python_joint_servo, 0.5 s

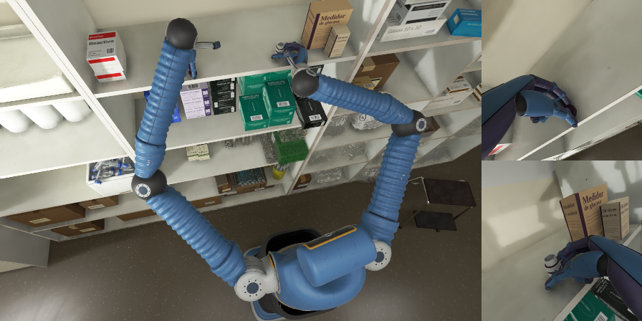R joints 124 28 -80 97 -130 93 -41, 755 -23 1699, 80 43 -42, 52 -85 11, 34, tips 15 15 145, 24 64 143, 6 64 143, -9 31 70. L joints 126 37 -75 68 83 -107 35, 728 320 1697, -5 -1 -100, -99 -9 5, 28, tips 15 -19 144, 24 -62 143, 6 -62 143, -9 -31 70. Torso joints 473. Camera -21 311 2400, 44 -11 -89, -21 -98 2
right.servo_j([2.167, 0.497, -1.399, 1.696, -2.265, 1.626, -0.708])
right.gripper.move(0.034)
right.move_thumb(0.015, 0.015, 0.145)
right.move_index(0.024, 0.064, 0.143)
right.move_middle(0.006, 0.064, 0.143)
right.move_ring(-0.009, 0.031, 0.070)
left.servo_j([2.202, 0.642, -1.302, 1.187, 1.443, -1.873, 0.605])
left.gripper.move(0.028)
left.move_thumb(0.015, -0.019, 0.144)
left.move_index(0.024, -0.062, 0.143)
left.move_middle(0.006, -0.062, 0.143)
left.move_ring(-0.009, -0.031, 0.070)
torso.move(0.473)

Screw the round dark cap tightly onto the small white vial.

right.gripper.move(0.015)
right.move_thumb(0.016, 0.035, 0.145)
right.move_index(0.023, 0.052, 0.139)
right.move_middle(0.006, 0.055, 0.138)
right.move_ring(-0.009, 0.032, 0.063)
left.gripper.move(0.010)
left.move_thumb(0.016, -0.040, 0.145)
left.move_index(0.022, -0.050, 0.139)
left.move_middle(0.006, -0.053, 0.138)
left.move_ring(-0.009, -0.032, 0.064)
